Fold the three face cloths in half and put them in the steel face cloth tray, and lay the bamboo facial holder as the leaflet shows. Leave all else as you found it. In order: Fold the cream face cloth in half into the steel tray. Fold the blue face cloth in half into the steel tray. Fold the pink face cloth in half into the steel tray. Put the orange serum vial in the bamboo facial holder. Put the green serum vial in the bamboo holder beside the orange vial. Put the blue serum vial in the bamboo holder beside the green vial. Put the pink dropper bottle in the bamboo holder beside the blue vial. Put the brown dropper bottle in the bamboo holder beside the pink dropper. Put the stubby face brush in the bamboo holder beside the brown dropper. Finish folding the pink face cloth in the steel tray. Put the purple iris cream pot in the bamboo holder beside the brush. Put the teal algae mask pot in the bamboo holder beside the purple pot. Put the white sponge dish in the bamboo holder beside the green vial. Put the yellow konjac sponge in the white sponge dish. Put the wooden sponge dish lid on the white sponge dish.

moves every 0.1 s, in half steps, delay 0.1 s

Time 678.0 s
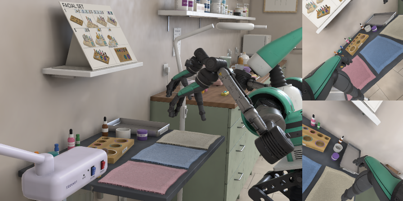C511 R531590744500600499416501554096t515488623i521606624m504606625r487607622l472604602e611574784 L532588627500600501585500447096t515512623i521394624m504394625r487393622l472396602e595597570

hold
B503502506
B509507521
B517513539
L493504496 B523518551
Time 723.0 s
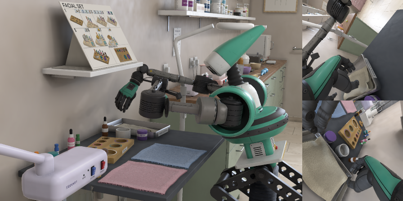C511 R465614781471593524461512409025t515527624i521567625m504567625r487568622l472569609e566585803 L507615757471593524461512409033t515477624i521430625m504429625r487429622l472427609e498580641

hold
R512500490498500499500t500497500i500503500m500503500r500503500l500504500 L511502492498500499500t500503500i500497500m500497500r500496500l500496500
R522500480496500498500t500491500i500509500m500509500r500509500l500509500 L523502485496500498500t500509500i500491500m500491500r500491500l500491500
R530502472496500500500t500488500i500512500m500512500r500511500l500512500 L533502479495500497500
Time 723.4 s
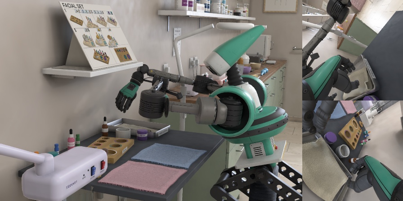C511 R466615780472593524461511409026t515526624i521567625m504567625r487568622l472570609e566585803 L508615756472593524461512409034t515478624i521429625m504429625r487428622l472426609e498580641

R534504468496500500500 L537502476493500496500
R540506466495500497500 L541504472493500496500
R541504463493500496500 L542504470493500496500e502490487
R542504461492500498500r500501500 L545504469492500494500e502486487
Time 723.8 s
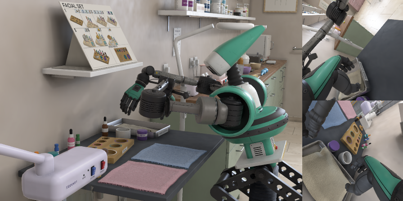C511 R474616773473594520461508408049t515515624i521579625m504579625r487579622l472582609e571586807 L517616750474595519461508408050t515486624i521421625m504420625r487420622l472418609e499579638

R543504459492500498500 L548504468492502494500
R544506462492500498500 L548504468491502495500
R542504461494500499500e527498514 L545504469491500495500
R540504464495500497500 L543504473491500495500
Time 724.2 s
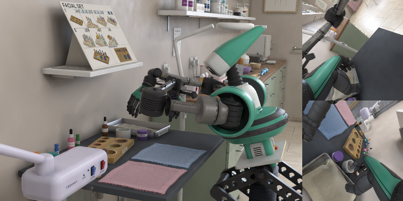C511 R483617764474595515461504408050t515514624i521579625m504579625r487580622l472582609e577588811 L527617743478596514461504408051t515486624i521421625m504420625r487420622l472418609e499577636

R537504467495500497500 L538504474493500496500
R530506472494500499500 L533504479495500497500
R522502478494500499500 L527504482495500497500
R513500487 L516502490
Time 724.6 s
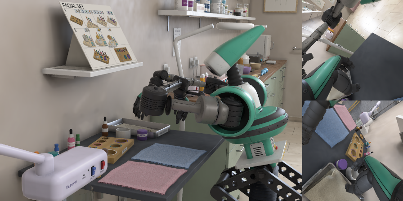C511 R490618757474596512461501408050t515514624i521579625m504579625r487580622l472582609e582588813 L535618738480598509461501408051t515486624i521421625m504420625r487420622l472418609e499576635

L506500496
hold
hold
B499502500
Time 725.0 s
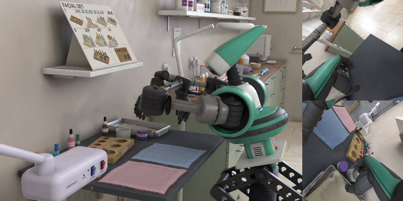C511 R491618756475596511461500408050t515514624i521579625m504579625r487580622l472582609e583588813 L536618737480598508461500408051t515486624i521421625m504420625r487420622l472418609e499576635

B496509500
B491518500
B486528500
R502496492 B482536501
